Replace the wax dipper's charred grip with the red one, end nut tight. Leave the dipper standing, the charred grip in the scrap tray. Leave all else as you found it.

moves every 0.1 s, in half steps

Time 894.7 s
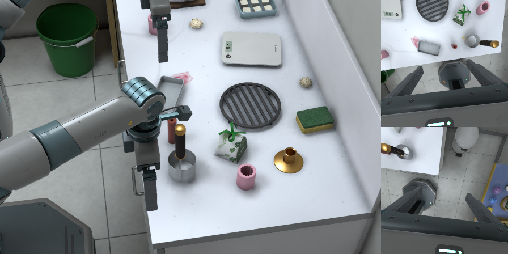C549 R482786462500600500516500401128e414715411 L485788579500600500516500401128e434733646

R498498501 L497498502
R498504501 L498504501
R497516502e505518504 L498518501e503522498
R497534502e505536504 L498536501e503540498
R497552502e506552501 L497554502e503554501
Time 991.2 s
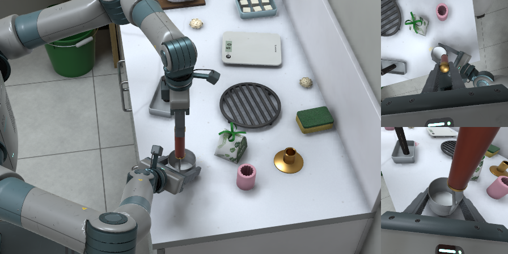C549 R503868538542557570586500448079e465780422 L499817527500600499493499400027e458769600

L497498502501628502500
L497498502502588499500
L497498502502546499500
hold
hold
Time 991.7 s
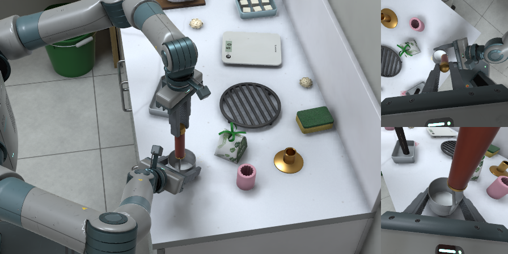C549 R503868538542557570586500449079e465780422 L499817527500600500438500422027e459771599

hold
L497498502500452500514
L497498502500406500500
L497498502500374500500
L497498502500368500500
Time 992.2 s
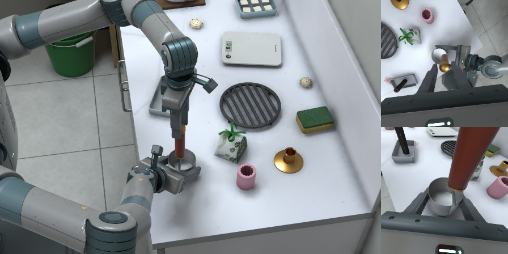C549 R503868538542557570586500449079e465780422 L499817527500600500477499403041e458769600

L498500501500366500500
L498498501500364500500e490476495
L498498501500364500500
L497496502500364500500
L497496502500364500500
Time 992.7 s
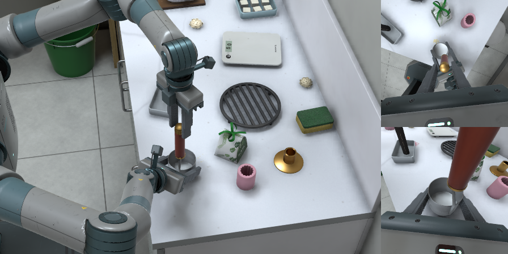C549 R503868538542557570586500449079e464780422 L499817527500600500572500431041e456764600

L498498501500364500500
L498498501500364500500e487472491
L498498501499364498500
L497498502499364498500
L497498502499364498500
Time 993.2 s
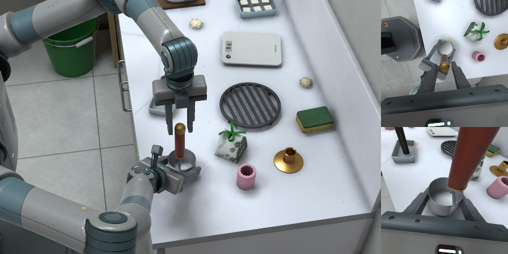C549 R503868538542557570586500449079e465780422 L499817527500600500596500528041e453757599

L497498502500364500500
L497498502500364500500e483470485
L498498501500364500500
L498496504500364500500
L498496504500364500500
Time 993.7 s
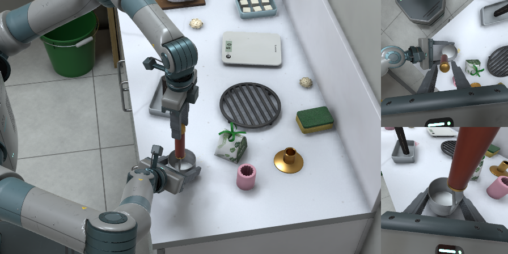C549 R503868538542557570586500449079e465780422 L499817527500600500524500597041e449750596

L497498502500366500500
L497498502500366500500e477466475
L498498501502364499500
L498498501502364499500
L498498501500364500500
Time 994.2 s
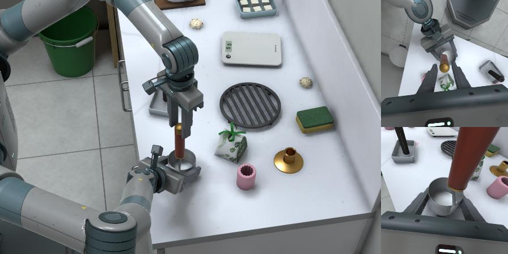C549 R503868538542557570586500449079e465780422 L499817527499600501429499570041e443742591

L497498502499364498500
L498496504499372498500
L497498502500412500500
L498498501500456500500
L498498501500486500500
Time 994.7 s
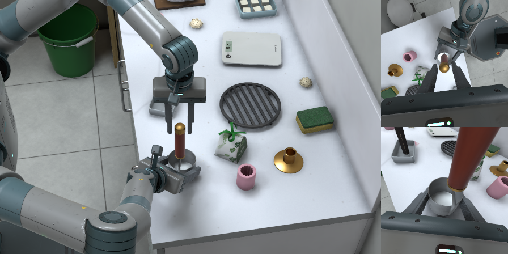C549 R503868538542557570586500449079e465780422 L499817527500600500400500498041e439737586

hold
hold
L497498502500546500460
L497498502500592500500
L497500502500626500500
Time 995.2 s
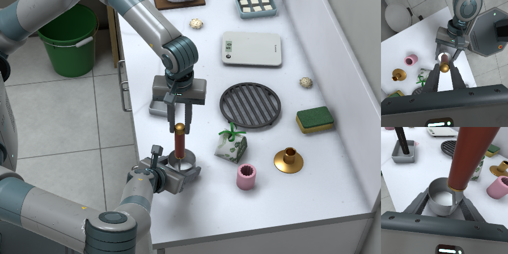C549 R503868538542557570586500449079e465780422 L499817527500600500402500520028e440738588

L497500502500634500500
L497500502500636500500
L497500502498636501500e528538522
L497500502498636501500
L497500502498636501500
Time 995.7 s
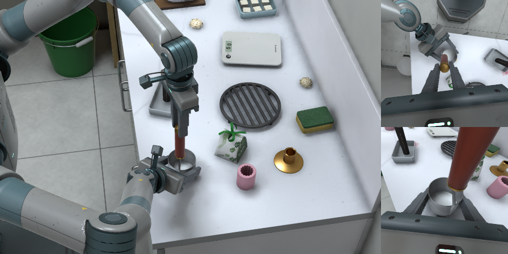C549 R503868538542557571586500449079e464780422 L499817527500600500467500594028e446746594

L497500502500636500500
L497500502500636500500
L497500502500636500500
L497498502500636500500
L497498502500636500500e521536503
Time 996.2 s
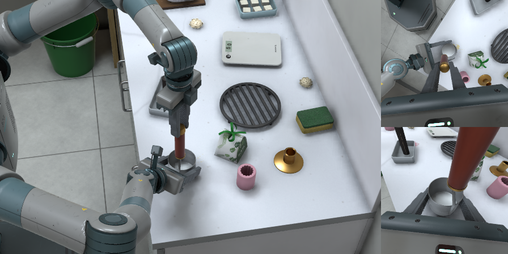C549 R503868538543557571586500448079e464780422 L499817527500600500565500576028e451754598

L497498502500634500500
L498500501500634500500
L497500502500636500500
L498500501500636500500
L497500502500636500500e515530498
